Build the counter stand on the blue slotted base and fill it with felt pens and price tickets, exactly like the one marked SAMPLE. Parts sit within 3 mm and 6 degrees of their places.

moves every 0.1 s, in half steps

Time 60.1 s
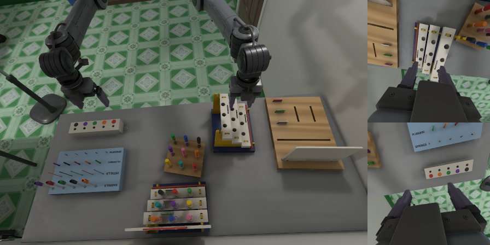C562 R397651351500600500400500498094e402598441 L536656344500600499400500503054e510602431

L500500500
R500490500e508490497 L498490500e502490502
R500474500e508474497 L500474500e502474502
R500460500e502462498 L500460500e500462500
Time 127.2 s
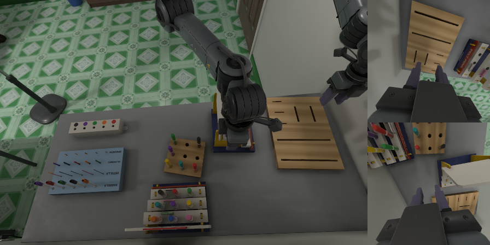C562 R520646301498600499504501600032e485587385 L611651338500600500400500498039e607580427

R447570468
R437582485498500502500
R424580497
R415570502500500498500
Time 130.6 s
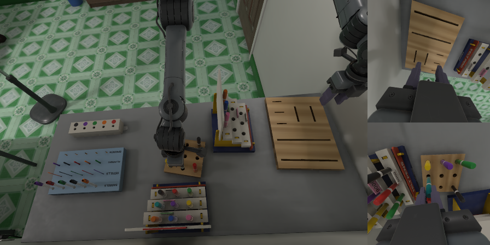C562 R478676300500600500504500600015e486587383 L611651338500600500400500498039e607580427

R523408513
R535404508502500502500
R551408498
R565418492502500502500
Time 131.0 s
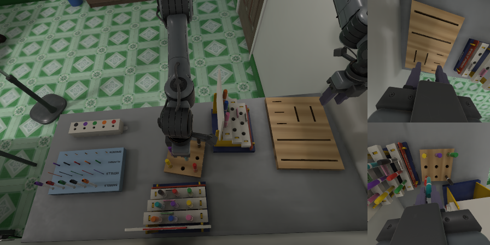C562 R486656301499600500504500600015e486587391 L611651339500600500400500498039e607580427

R578430491
R589452498500500502500
R600474508500500502500
R604494522
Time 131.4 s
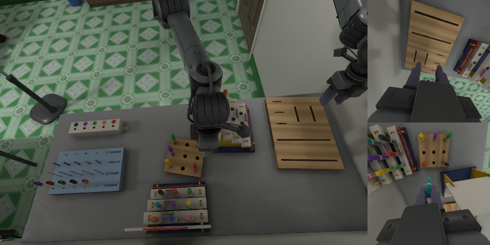C562 R505645301497600500504500600015e483587388 L611651339500600500400500498039e607580427

R603502532
R595502545
R586498558
R570496577
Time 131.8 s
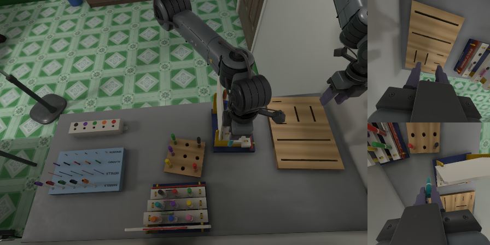C562 R527644311497600500504500600015e482587388 L611651338500600500400500498039e607580427

R554496593500500498500
R532502602500500496500
R516510607
R506522605500500496500
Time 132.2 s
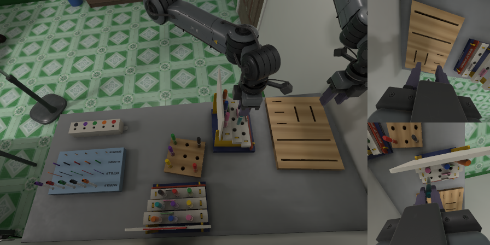C562 R535645333499600500504500600015e474586397 L611651339500600500400500498039e607580427

R501534599
R498546588
R496552572
R496544550e488490533
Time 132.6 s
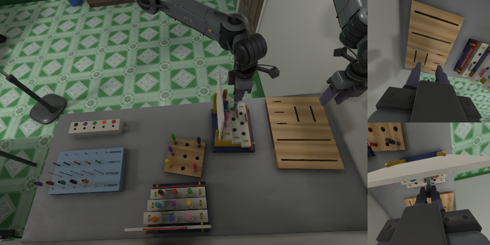C562 R535654353500600500504500600015e467583408 L611651339500600500400500498039e607580427

R499532528e493494521
R499518510e499498512
Re501500506
hold
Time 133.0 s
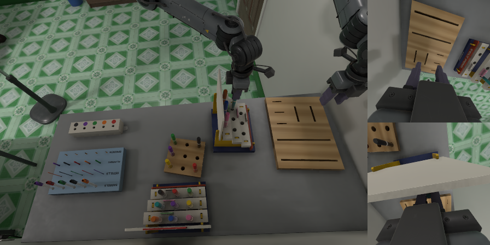C562 R535659357500600500504500600015e466583410 L611651339500600500400500498039e607580427

hold
hold
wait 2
R498504500
R498510500502500498500
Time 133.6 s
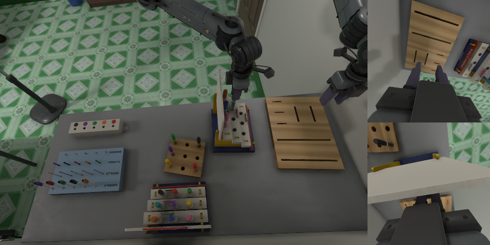C562 R534660356500600500504500600015e466583410 L611651338500600500400500498039e607580427

R500514500
R502516502
R500520498
R500522500
